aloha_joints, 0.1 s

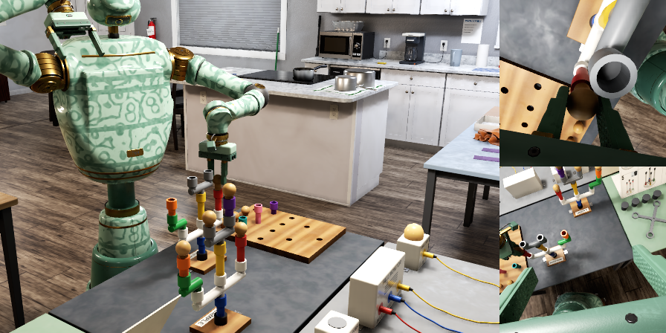R joints 133 60 -66 137 -110 122 -152, 291 -204 640, 61 14 -78, 22 -98 0, 110. L joints 68 38 -81 106 105 -109 42, 413 157 235, -1 -1 -100, -86 -51 1, 32. Torso joints 480. Base. Camera 1771 -721 781, -77 57 -30, 59 81 1
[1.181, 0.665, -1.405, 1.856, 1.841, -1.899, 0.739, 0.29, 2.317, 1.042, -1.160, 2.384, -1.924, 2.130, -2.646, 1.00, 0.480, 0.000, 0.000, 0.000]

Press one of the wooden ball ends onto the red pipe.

[1.145, 0.660, -1.406, 1.836, 1.794, -1.871, 0.710, 0.20, 2.315, 1.039, -1.162, 2.382, -1.926, 2.129, -2.646, 1.00, 0.480, 0.000, 0.000, 0.000]
